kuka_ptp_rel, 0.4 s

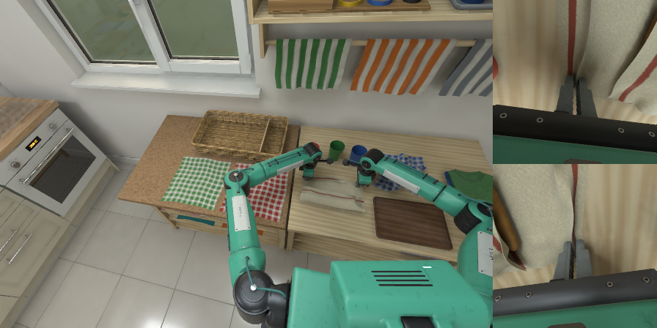R joints 80 24 -92 76 82 -82 -37, 683 -117 13, 1 0 -100, 100 -2 1, 5. L joints 80 25 -91 76 82 -82 -40, 684 128 13, 1 -1 -100, -100 2 -1, 6. Torso joints 541. Base. Camera 19 180 1038, 55 22 -80, 23 -97 -11

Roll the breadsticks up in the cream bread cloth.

R: PTP_REL {A1 -0.07, A2 0.31, A3 0.05, A4 0.67, A5 0.18, A6 -0.31, A7 0.26}
R: GRIP(0.6)
L: PTP_REL {A1 -0.14, A2 0.55, A3 0.00, A4 1.25, A5 -0.24, A6 0.06, A7 0.71}
L: GRIP(0.8)
